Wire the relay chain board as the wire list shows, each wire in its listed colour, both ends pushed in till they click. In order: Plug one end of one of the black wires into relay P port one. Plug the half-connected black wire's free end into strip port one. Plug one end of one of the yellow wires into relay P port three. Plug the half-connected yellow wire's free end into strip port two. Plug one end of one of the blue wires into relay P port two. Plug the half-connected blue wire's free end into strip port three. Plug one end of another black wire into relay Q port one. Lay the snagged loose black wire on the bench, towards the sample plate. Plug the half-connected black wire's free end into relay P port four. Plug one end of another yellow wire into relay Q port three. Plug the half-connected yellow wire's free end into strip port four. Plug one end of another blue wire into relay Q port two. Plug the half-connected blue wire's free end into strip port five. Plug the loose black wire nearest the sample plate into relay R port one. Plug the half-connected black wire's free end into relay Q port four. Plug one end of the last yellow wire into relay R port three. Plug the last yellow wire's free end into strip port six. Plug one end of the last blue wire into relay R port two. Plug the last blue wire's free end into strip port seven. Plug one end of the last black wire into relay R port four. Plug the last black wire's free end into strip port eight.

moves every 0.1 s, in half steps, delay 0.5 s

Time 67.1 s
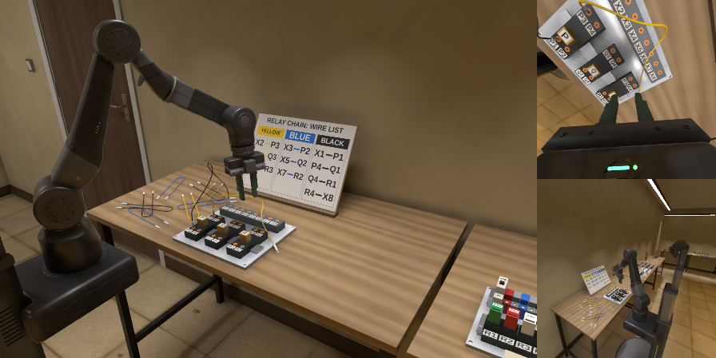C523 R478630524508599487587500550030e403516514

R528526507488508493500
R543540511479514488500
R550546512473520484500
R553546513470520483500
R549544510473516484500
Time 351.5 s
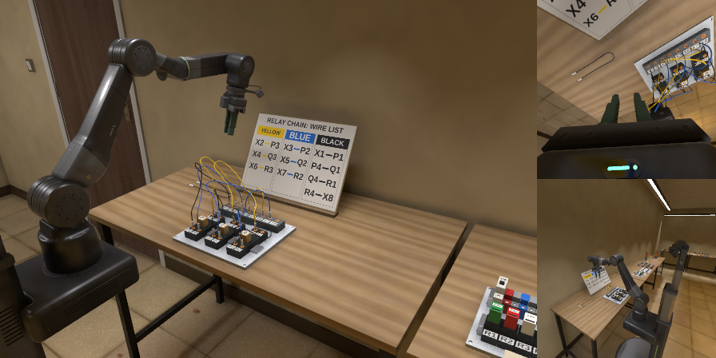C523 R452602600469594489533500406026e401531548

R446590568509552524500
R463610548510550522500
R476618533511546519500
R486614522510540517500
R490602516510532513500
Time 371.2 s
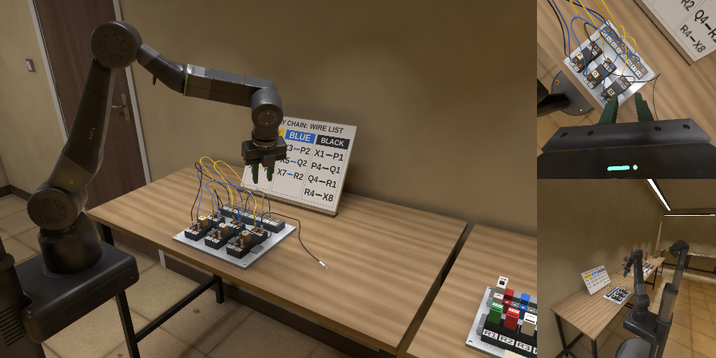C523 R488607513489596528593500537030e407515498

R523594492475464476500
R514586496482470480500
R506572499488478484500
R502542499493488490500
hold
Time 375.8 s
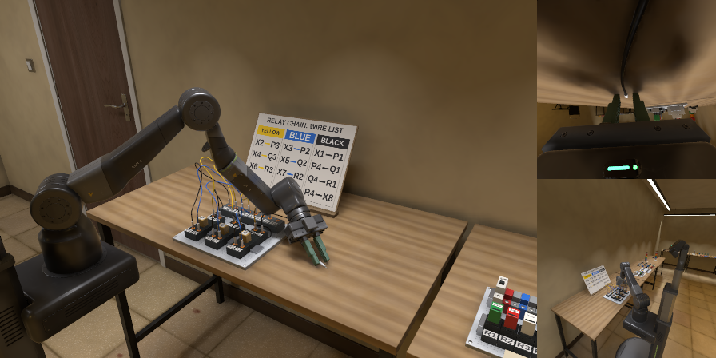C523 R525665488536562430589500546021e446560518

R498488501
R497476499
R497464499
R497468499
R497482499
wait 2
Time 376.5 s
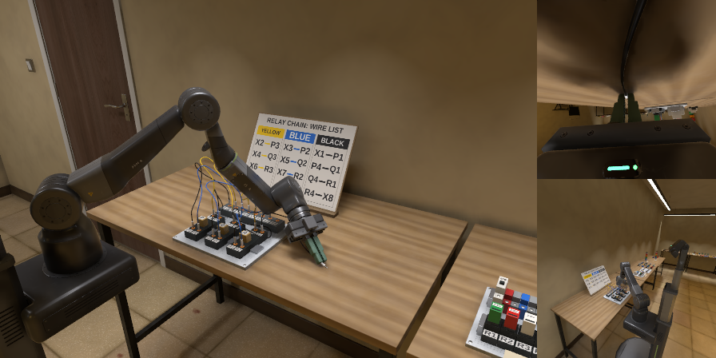C523 R525664488536562430589500546005e446558517

hold
R498494501
R494474507
R488452517506500504500
R481436525523496511500
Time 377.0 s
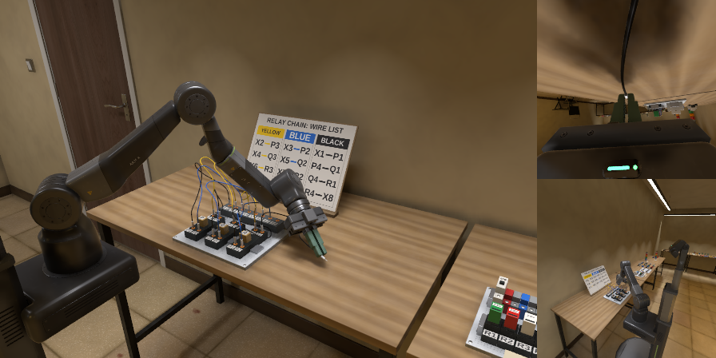C523 R525659488536562430589500546005e444555517

R479430530538492520500
R476438533544492523500
R474452539543492526500
R472464544544492528500
R469472548545490530500
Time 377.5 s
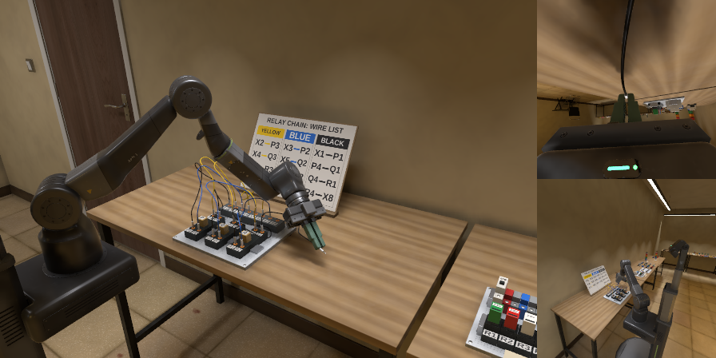C523 R523651492534568435588500547005e439547517

R469480550546490531500
R468488553546490531500
R467494556547490533500
R463498557547490533500
R461504558546490536500
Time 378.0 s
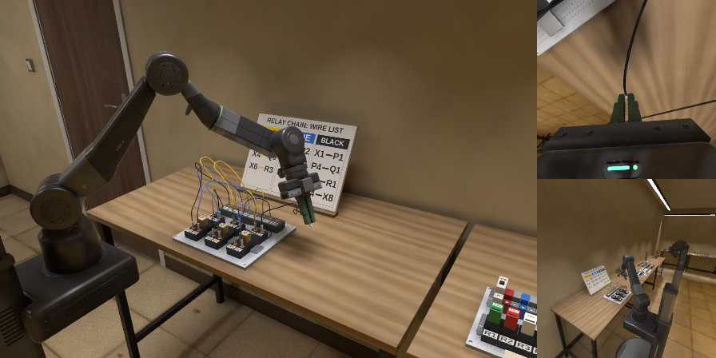C523 R517639502518594472584500554005e429534512

R460508561546490536500
R457514564544490537500
R454518566542490538500
R457530564532492531500
R462540556524496522500
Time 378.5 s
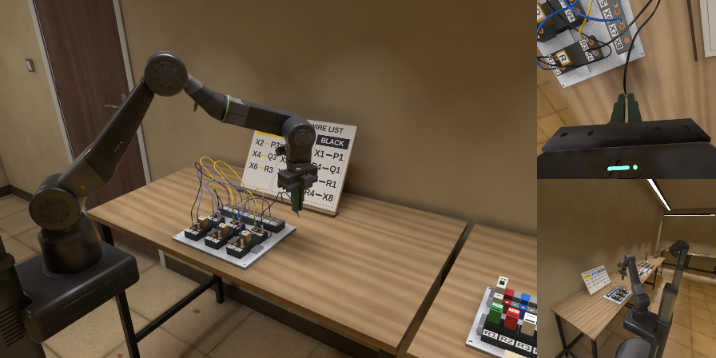C523 R508637518489598514578500562005e432536507

R472544535513498514500
R484540514
R495524503
hold
R497500499
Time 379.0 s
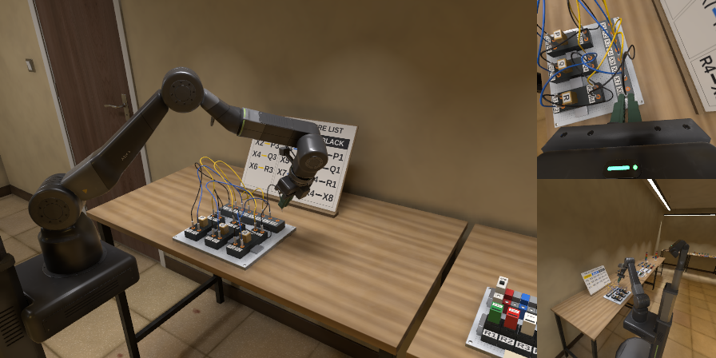C523 R498644535461582543573499568005e441546508

hold
hold
hold
R497502499
R497508499
R497510499
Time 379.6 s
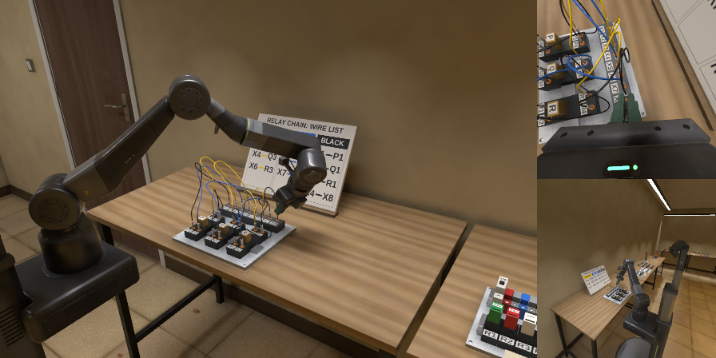C523 R496650537459580544573500568005e443550509

R497510499
R496508500
R496508500
hold
hold
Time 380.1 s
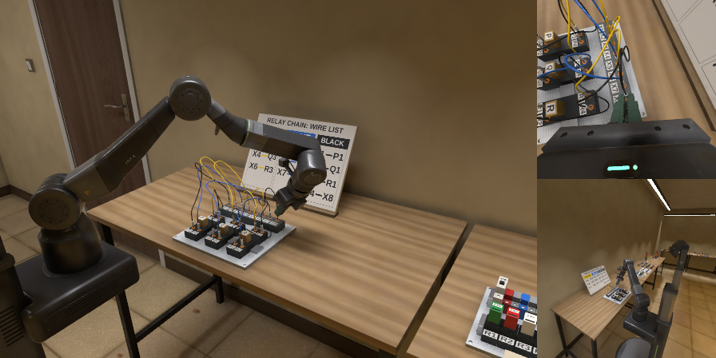C523 R496651537459580544573500568005e443551509

hold
R498508501
R498514501
R498516501
R496518500
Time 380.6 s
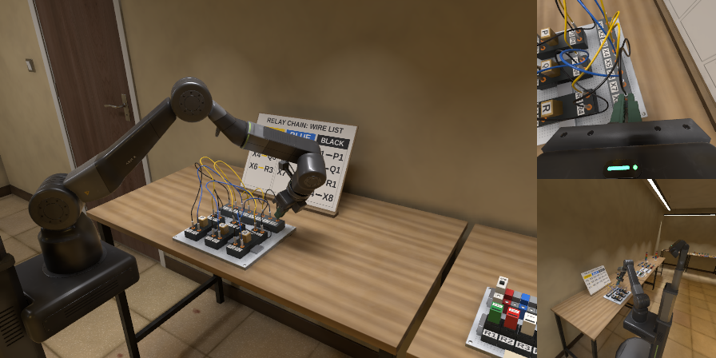C523 R496653537459580544573500568005e444551509

R496518500
R496514500
hold
R496516502
hold
hold
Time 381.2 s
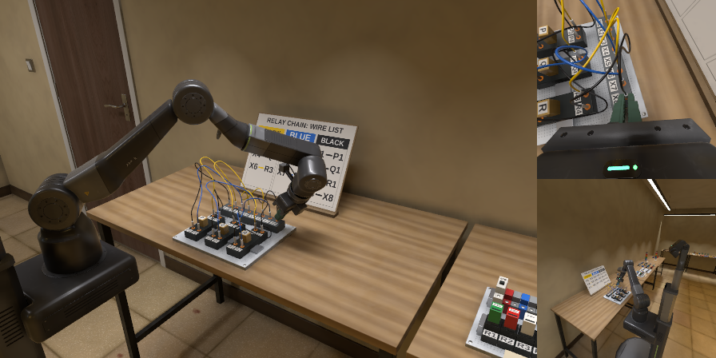C523 R496655537459579545573500568005e445553509

R496508502
R496502502
R496498500
R497496499
R497494499
hold
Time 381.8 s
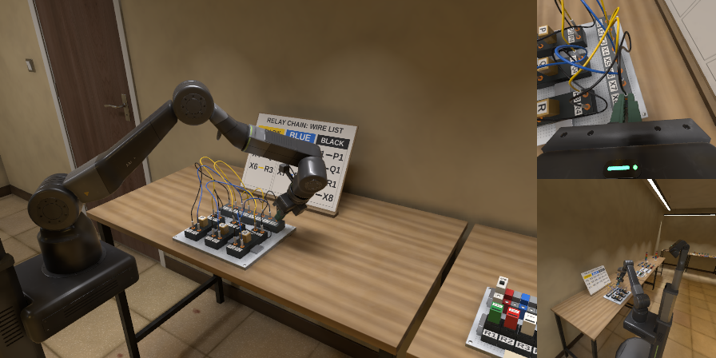C523 R496655537458579545573500568005e445553509

hold
R497496499500500500510
R497498499500500500509
hold
hold
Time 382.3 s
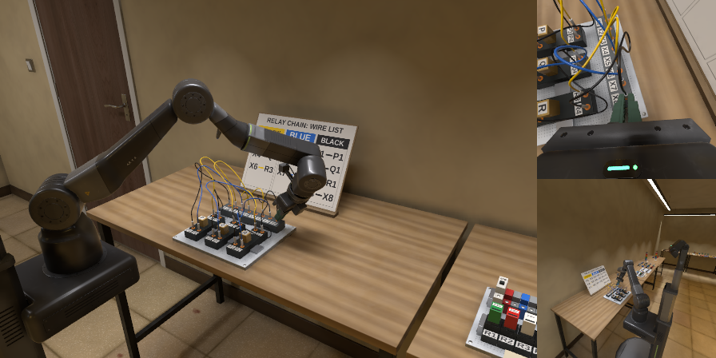C523 R496655537459580544573500568005e444552509

hold
hold
hold
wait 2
R504480494
R512456488500500500512
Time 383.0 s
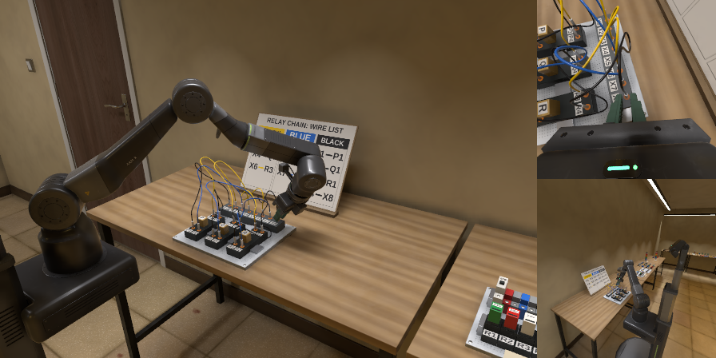C523 R496655537459580544573500568014e444552509

R528434480500508500500
R543424475500518500500
R563424470499532498500
R573426463499546498500
R550430447500552500500
R515434433500554500500
R477444429501552497500
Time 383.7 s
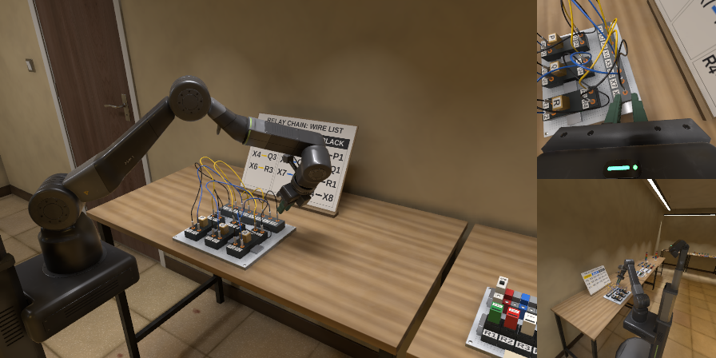C523 R503642533462580546577500563026e443549505

R452456432499548498540
R442462434498544501540
R441464435498538501540
R448468443500530500540
R459474455500520500540
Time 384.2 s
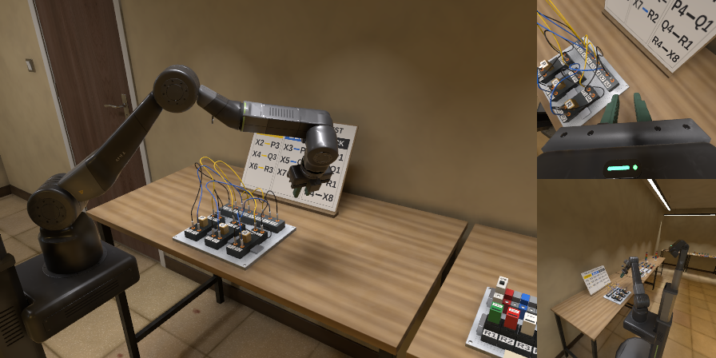C523 R512625518487580558598500522026e435537493

R477486475500510500534
hold
R498500501498500501500
hold
hold
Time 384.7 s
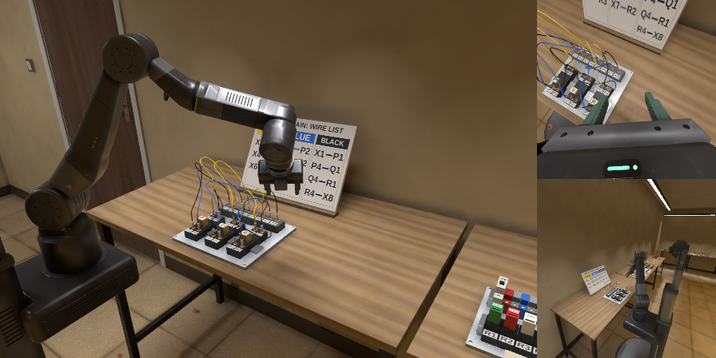C523 R498616502506580559599500489066e416520486

hold
hold
hold
hold
hold
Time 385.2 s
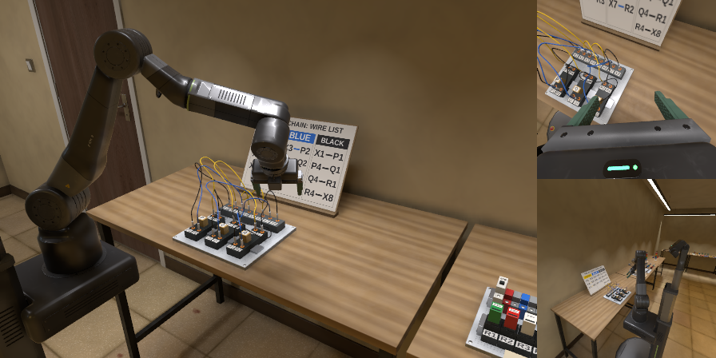C523 R497616501507581558599500488100e415519486

hold
hold
hold
hold
hold
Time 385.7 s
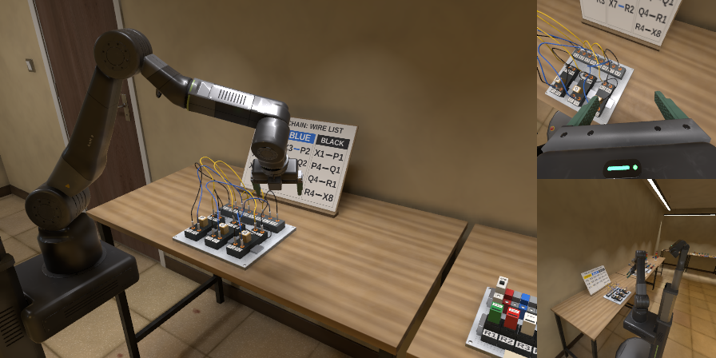C523 R497616501507581558599500488100e415520486

hold
hold
hold
hold
hold
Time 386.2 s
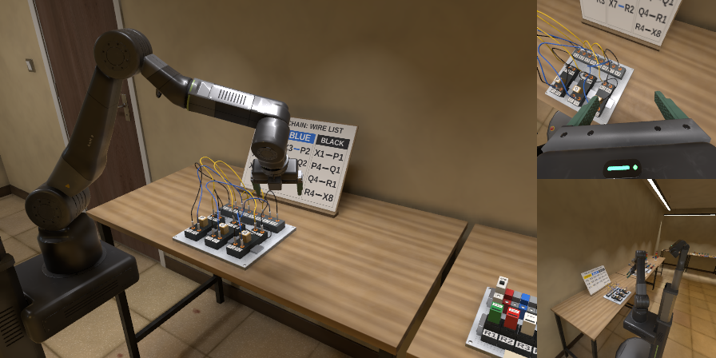C523 R497616501507581558599500488100e415520486

done
